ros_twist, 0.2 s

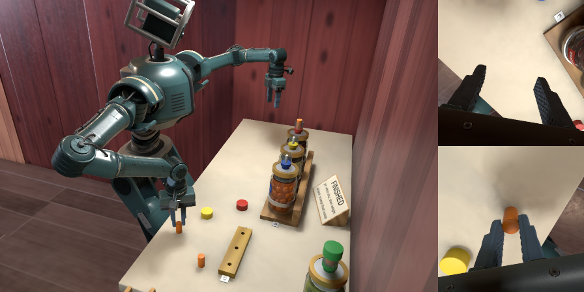R 242 -317 43, 0 0 -100, -83 -55 -1, 20. L 403 344 261, -1 0 -100, 63 -77 0, 61. Base. Camera 653 -1095 791, -29 83 -47, 94 34 2

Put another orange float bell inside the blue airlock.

right_twist: {linear: {x: 0.004, y: 0.002, z: 0.058}, angular: {x: 0.00, y: 0.00, z: 0.00}}
right_gripper: {position: 0.017}
left_twist: {linear: {x: 0.001, y: -0.205, z: -0.093}, angular: {x: 0.00, y: 0.00, z: 0.00}}
left_gripper: {position: 0.061}
cmd_vel: {linear: {x: 0.000, y: 0.000}, angular: {z: 0.00}}
